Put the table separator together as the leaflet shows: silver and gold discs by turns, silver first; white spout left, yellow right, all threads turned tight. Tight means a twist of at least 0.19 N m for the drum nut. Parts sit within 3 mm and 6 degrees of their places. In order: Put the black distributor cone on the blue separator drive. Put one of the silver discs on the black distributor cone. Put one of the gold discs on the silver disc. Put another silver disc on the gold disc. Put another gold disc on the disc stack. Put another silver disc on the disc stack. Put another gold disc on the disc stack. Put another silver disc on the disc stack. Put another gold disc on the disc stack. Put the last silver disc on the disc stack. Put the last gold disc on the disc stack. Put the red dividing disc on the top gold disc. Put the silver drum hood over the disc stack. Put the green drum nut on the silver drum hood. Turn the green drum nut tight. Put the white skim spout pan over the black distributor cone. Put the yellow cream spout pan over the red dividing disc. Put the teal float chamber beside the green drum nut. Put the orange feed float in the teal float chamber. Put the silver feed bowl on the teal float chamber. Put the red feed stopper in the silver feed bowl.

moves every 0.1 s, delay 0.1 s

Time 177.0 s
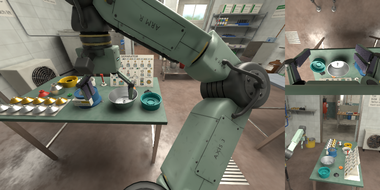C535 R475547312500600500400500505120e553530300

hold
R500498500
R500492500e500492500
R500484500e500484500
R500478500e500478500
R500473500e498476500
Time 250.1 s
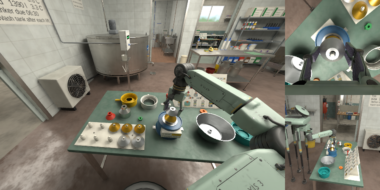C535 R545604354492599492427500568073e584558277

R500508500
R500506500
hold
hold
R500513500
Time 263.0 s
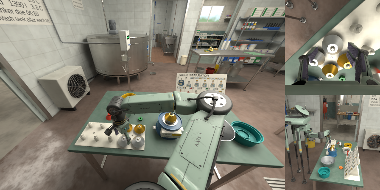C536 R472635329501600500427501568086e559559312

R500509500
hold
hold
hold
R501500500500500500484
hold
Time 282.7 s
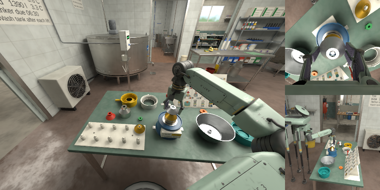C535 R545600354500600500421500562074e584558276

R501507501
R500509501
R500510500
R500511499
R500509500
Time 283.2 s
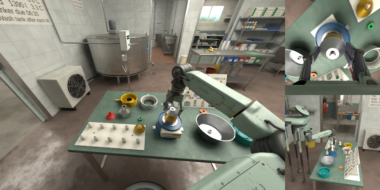C535 R545605355500600500421500562074e585561275

hold
hold
hold
R500508500
R500516500
R500517500
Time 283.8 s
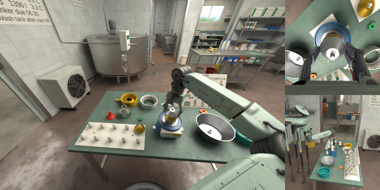C535 R545608355500600500421500562074e586563275

R500512499
R500506499
R500502500
hold
hold
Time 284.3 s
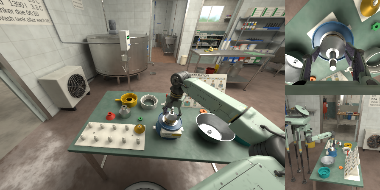C535 R545613355500600500421500562074e586565275

hold
R500500500500500500512
hold
hold
hold
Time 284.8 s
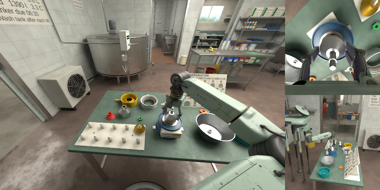C535 R545613355500600500421500562085e586565275

hold
R500492500
R500479500
R494466500
R484459499
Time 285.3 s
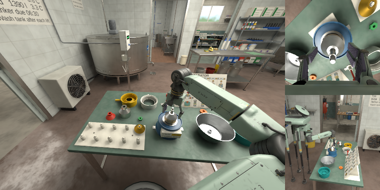C535 R544605355500600500421500562086e585561276

R470469498e490478510
R456486496
R449502496
R447511496
R449518496
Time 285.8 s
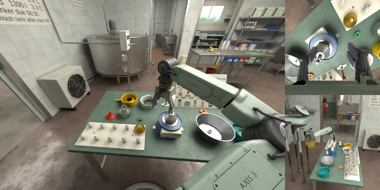C535 R523599353500600500421500562086e579554284

R451523496
R453529496500499501500
R459535497
R465542497
R474547498
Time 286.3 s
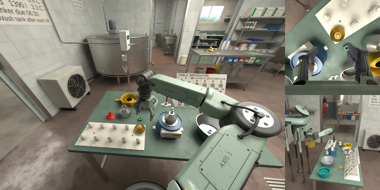C535 R500615351500600500421501561086e573558297

R483550498
R491551499
R497544500
R500534500
R501520500
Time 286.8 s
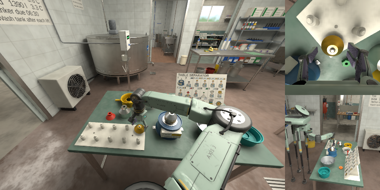C536 R495639350500600499421500561087e571568303

hold
R500501500
hold
R500500500500500500484
hold
hold
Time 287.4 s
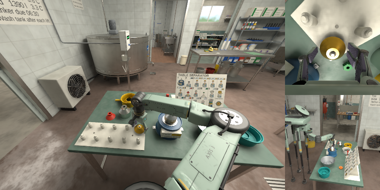C535 R495641350500600500421500561085e572570303

hold
hold
R500500500500500500492
hold
R500491500
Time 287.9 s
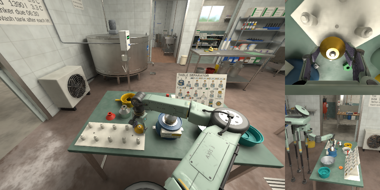C535 R495641350500600500421500561074e572570303

R500478500500500500504
R501463500
R503451500
R507446501
R512445501
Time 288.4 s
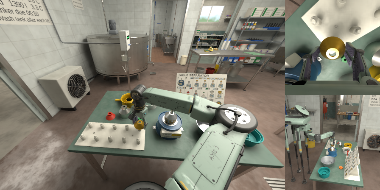C535 R496627350500600500421500561074e572563301

R519448502
R527451503
R537458503
R544466503
R549474504
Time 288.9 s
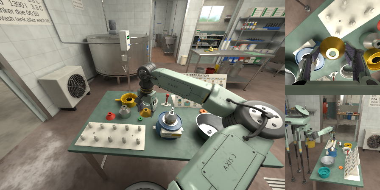C535 R510599351499600500421500561074e576552289

R553481504500501499500
R556488505
R556493505e511503477
R548503504e509505481
R536514503
